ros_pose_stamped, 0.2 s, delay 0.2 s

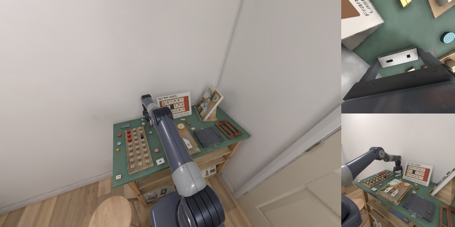R 734 44 14, 0 0 -100, -94 33 0, 107. Base. Camera 21 124 702, 71 -27 -65, -35 -94 0
pose: {position: {x: 0.7336, y: 0.0445, z: 0.0137}, orientation: {x: -0.577, y: 0.817, z: -0.002, w: 0.000}}
gripper: {position: 0.1072}
base: {forward: 0.0000, left: 0.0000, turn_left: 0.000}

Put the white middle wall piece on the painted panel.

pose: {position: {x: 0.7332, y: 0.0441, z: 0.0156}, orientation: {x: -0.575, y: 0.818, z: -0.001, w: -0.001}}
gripper: {position: 0.0937}
base: {forward: 0.0002, left: -0.0002, turn_left: 0.000}
